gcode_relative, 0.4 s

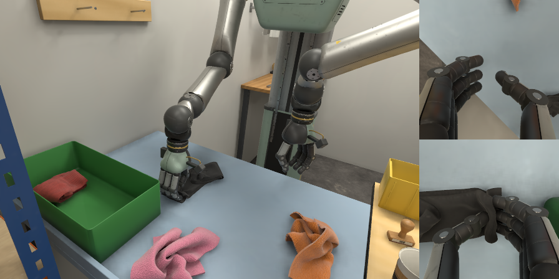R 562 -118 17, 4 0 -100, 100 3 4, 5, tips 0 -8 140, 23 12 144, 0 14 145, -23 11 145. L 349 154 109, 1 0 -100, 80 -60 0, 18, tips 0 18 145, 23 -17 147, 0 -17 146, -23 -17 147. Base. Camera 1044 293 506, -76 -48 -44, -55 83 5

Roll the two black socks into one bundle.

T1 G91 G1 X-3.4 Y-0.2 Z0.3 A0.0 B-0.4 C0.1 S0.0
T1 M100 (thumb) 0.0 3.8 -1.5
T1 M100 (index) 0.0 -3.3 -1.0
T1 M100 (middle) 0.0 -2.3 -1.2
T1 M100 (ring) 0.0 -3.2 -1.0
T2 G91 G1 X0.0 Y0.0 Z0.0 A0.0 B0.0 C0.0 S18.0
